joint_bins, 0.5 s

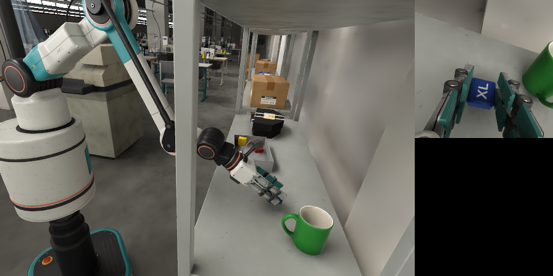R joints 51 60 150 18 37 157, 604 -635 64, 65 -50 -57, -61 -79 0, 39. Torso joints 178. Camera 121 -980 491, 50 76 -42, 85 -53 4

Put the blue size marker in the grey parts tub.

120 119 128 128 128 128 60 128
